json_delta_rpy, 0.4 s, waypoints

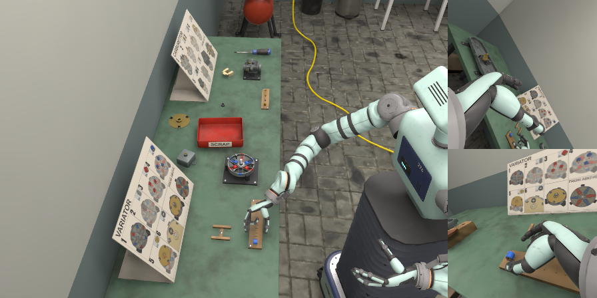R 622 7 47, 21 81 -55, 97 -26 -1, 35, tips 13 6 104, 13 72 105, 6 36 62. L 408 317 347, 57 -81 15, -81 -53 26, 81, tips 13 10 103, 18 -89 104, 3 -89 105. Base. Camera 824 763 1290, -9 -68 -73, -99 16 -3

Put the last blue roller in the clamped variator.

{"right": {"position": {"x": 0.1, "y": -0.2, "z": -1.9}, "rotation": {"roll": -0.1, "pitch": -0.1, "yaw": -0.3}, "thumb": {"thumb_x": 0.1, "thumb_y": -0.4, "thumb_z": 0.0}, "index": {"index_x": 0.0, "index_y": 0.2, "index_z": 0.1}, "middle": {"middle_x": 0.0, "middle_y": 0.4, "middle_z": -0.1}}, "left": {"position": {"x": 0.6, "y": -0.8, "z": 0.0}}, "base": {"forward": -0.4, "left": 0.8, "turn_left": 0.0}}
